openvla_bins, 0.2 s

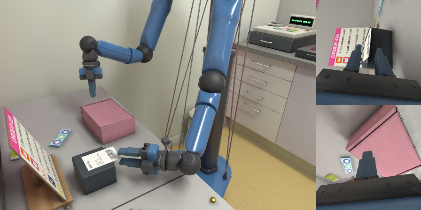R -300 -50 1106, 2 96 27, 100 -4 9, 0. L -118 174 809, -97 -5 23, 7 89 45, 32. Base. Camera 608, 0 -89 -46

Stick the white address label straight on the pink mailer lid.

128 128 128 128 128 128 0 123 128 129 128 128 128 87 128 128 128
